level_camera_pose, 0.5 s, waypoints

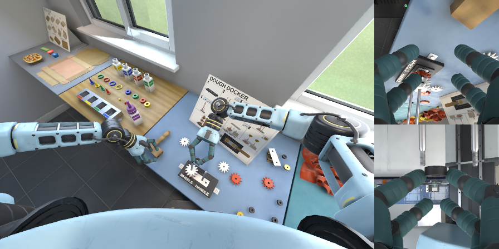R 40 497 173, -42 51 -75, 87 -1 -49, 19, tips 18 -18 131, 19 17 132, -19 12 130, -19 -12 130. L -162 583 228, 42 91 -3, 7 0 100, 36, tips 19 26 132, 19 -26 131, -19 -25 131, -19 26 131. Base. Camera 703, 0 83 56, 100 0 0
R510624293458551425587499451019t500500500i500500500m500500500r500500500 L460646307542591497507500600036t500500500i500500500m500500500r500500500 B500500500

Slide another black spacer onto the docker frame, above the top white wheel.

R505622292471552419594499466004t500502500i500495499 L460646307543590497507500600036
